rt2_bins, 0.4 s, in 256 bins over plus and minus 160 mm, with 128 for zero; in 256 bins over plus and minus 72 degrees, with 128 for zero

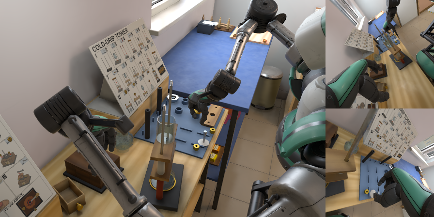R 381 -124 977, -7 -10 -99, 84 -54 0, 12, tips 16 27 124, 16 65 124, 6 43 73, -10 40 65, -21 39 59. L 490 298 1100, 0 0 -100, -21 98 0, 66, tips 15 -6 124, 24 -86 125, 6 -87 126, -10 -40 66, -21 -39 60. Base. Camera 186 704 1565, 31 -78 -55, -92 -40 4

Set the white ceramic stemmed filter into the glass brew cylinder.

0 131 73 79 128 128 104 211 128 128 128 128 129 128 127 128 128 128 128 128 128 129 128 128 128 128 128 128 128 81 128 128 128 128 128 128 128 128 128 128 128 128 128 128 128 128 128 128
